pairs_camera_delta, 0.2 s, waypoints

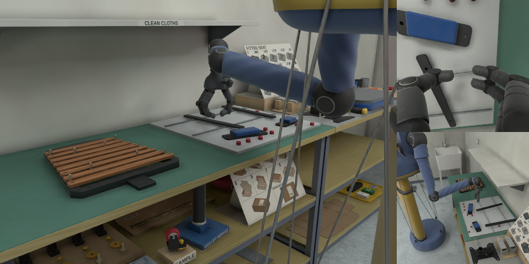R 73 -63 1476, -1 96 27, -85 13 -52, 34, tips 0 -29 159, 15 27 160, -15 28 160. Base. Camera 1199, 0 -96 -28

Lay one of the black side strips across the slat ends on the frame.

position x=+28 y=-10 z=+39 rotation rx=+0.6 ry=-7.6 rz=-2.5 grip=-1 thumb thumb_x=+0 thumb_y=+0 thumb_z=+0 index index_x=+0 index_y=+1 index_z=+0 middle middle_x=+0 middle_y=+0 middle_z=+0 | base forward=+0 left=+0 turn_left=+0.0
